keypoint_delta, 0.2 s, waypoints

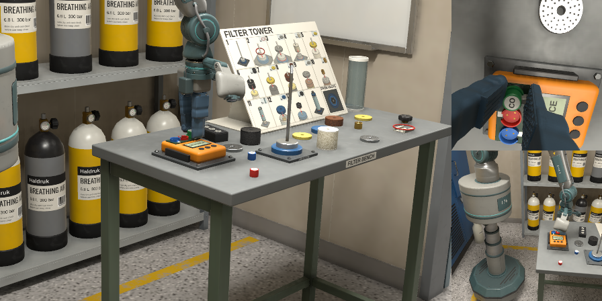R -52 457 1741, 0 100 0, 59 0 -81, 23. Base. Camera 511, 1 28 96, 100 -4 0

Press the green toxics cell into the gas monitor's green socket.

R500500500504501493494501507 B500500500
